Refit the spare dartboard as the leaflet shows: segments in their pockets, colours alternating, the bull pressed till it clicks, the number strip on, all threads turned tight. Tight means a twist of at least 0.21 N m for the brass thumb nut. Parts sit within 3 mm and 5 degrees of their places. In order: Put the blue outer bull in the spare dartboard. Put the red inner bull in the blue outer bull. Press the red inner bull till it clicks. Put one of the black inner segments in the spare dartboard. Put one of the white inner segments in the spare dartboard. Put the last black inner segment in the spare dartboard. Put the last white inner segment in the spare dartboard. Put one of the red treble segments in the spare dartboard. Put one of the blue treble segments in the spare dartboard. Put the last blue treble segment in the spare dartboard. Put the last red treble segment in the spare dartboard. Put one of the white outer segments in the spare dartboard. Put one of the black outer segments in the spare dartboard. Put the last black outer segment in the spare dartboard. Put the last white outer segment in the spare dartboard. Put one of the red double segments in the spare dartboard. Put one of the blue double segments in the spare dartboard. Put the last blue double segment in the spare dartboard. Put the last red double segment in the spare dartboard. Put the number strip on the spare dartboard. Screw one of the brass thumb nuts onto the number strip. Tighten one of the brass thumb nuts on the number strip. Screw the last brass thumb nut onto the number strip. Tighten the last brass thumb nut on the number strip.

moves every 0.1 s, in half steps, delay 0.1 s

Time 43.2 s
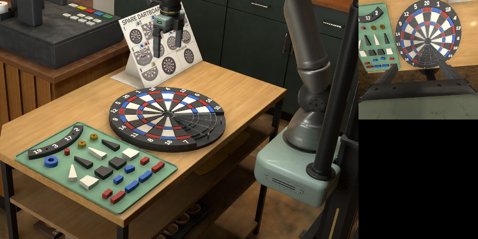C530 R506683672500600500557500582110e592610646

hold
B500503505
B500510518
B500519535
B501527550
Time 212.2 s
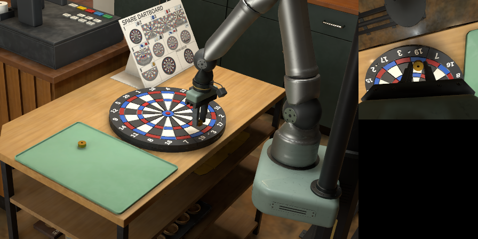C530 R539739655500600500437500423027e590608634

R527526503501464498500e510508539
R510522502e500510535
R500514500500498500500
hold
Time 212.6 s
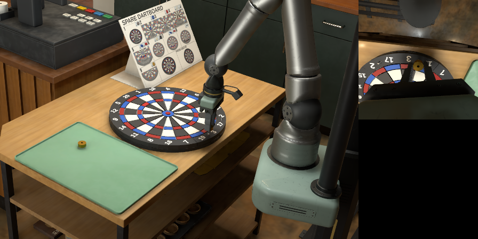C530 R546744655500600500460500408027e592609640

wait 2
R500500500
hold
R501504498
R501506498
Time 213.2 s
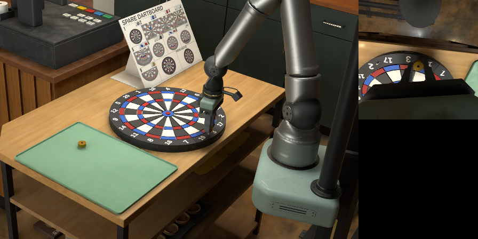C530 R546745655500600500460500408027e592610641

R501508498e500506515
R501508498e502506520
R500508500e499506517
R500508500e499506513
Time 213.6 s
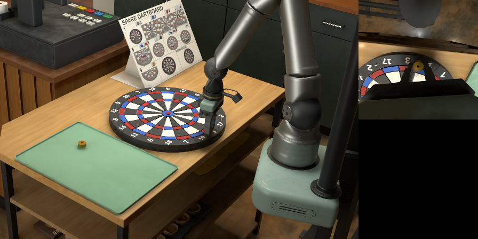C530 R546747655500600500460500408027e591611644

R500506500e500506511
R500504500
hold
hold
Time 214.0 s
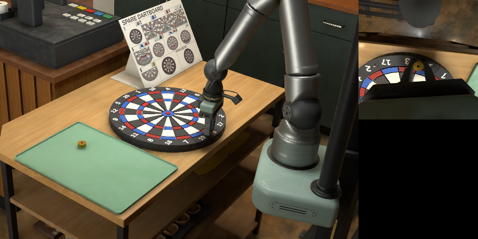C530 R546748655500600500460500408027e591611646

R500504500500548500500
R500504500500596500500
R498504499500612500500
R498502499500616500500
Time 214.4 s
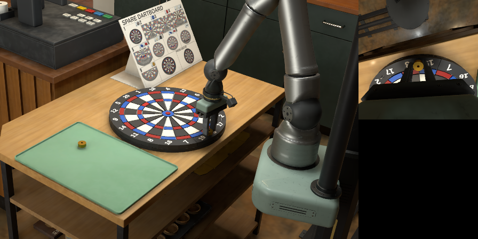C530 R546748655500600500424500435027e590611644

R498502499500616500500
R498502499500616500500
R498502499500614500500
R497502501500616500500
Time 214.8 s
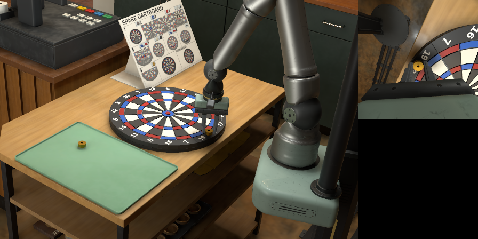C530 R546748655500600500401500517027e587610639

R497502501500616500500
R497502501502616501500
R497502501502616501500
R497502501500614500500
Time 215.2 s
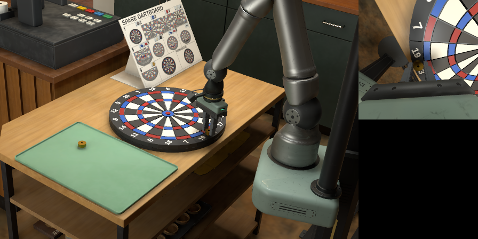C530 R546748655500600500449500586027e584610634

R497502501500614500500
R497502501502616501500
R497502501502616501500
R497502501500616500500
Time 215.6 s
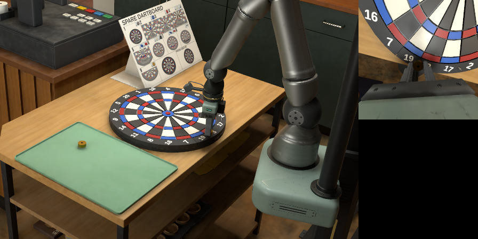C530 R546748655500600500533500594027e581610631

R499502502500616500500
R499502502502614501500
R499502502502614501500
R499502502500616500500
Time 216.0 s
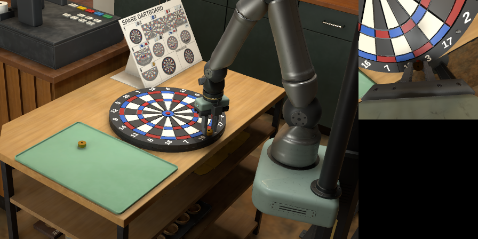C530 R546748655500600500593500536027e579610627

R499502502500616500500
R499502502500616500500
R499502502500616500500
R500502500500616500500
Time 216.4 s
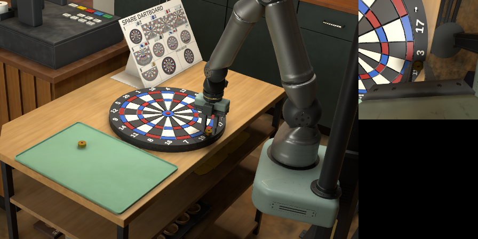C530 R546748655500600500587500452027e576610623

R500502500501614498500
R500502500501614498500
R500502500500616500500
R500502500500616500500
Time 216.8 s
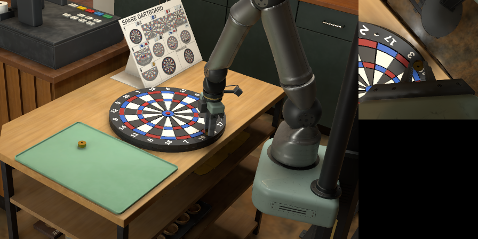C530 R546748655500600500520500402027e572611617

R500502500500616500500
R500502500500606500500
R500502500500566500500
R500500500500524500500
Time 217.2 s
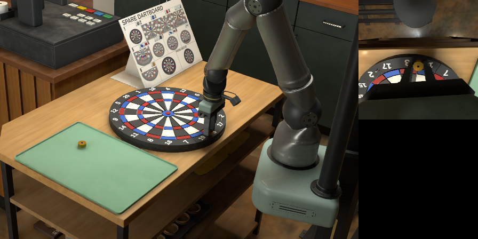C530 R546748655500600500444500417027e568613611

hold
hold
R500502500500500500510
R500502500500500500508
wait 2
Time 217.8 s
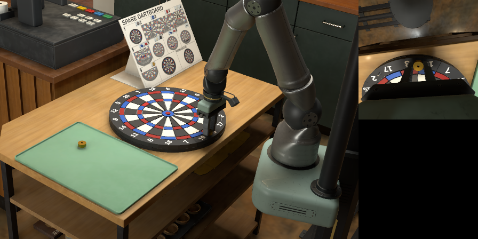C530 R546748655500600500440500420027e567614610

hold
hold
R500500500500492500500
R498500499500452500500
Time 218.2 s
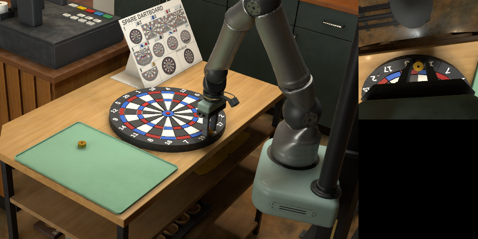C530 R546748655500600500440500420035e567614610

R497498501500408500500
R499498502500388500500
R500500500500384500500
R500500500500386500500
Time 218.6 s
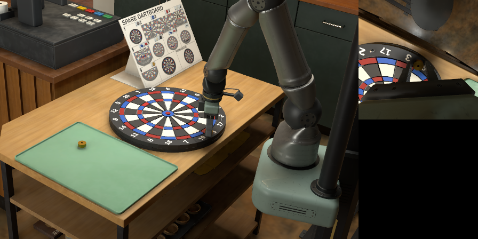C530 R546748655500600500505500400035e570612614

R500500500500386500500
R500500500500386500500
R500500500500386500500
R500500500500384500500
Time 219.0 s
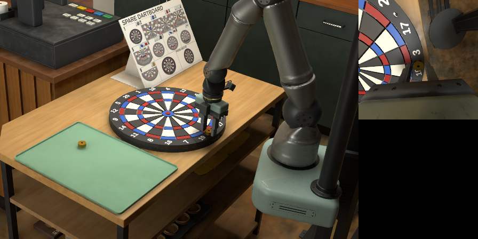C530 R546748655500600500580500440035e574611620

R500500500498384499500
R500500500498386499500
R500500500500386500500
R500500500500384500500
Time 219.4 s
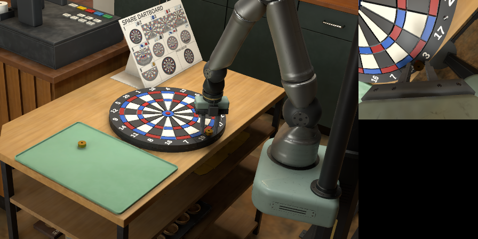C530 R546748655500600500597500523035e577610625

R500500500500386500500
R500500500500386500500
R500500500500386500500
R500500500500386500500
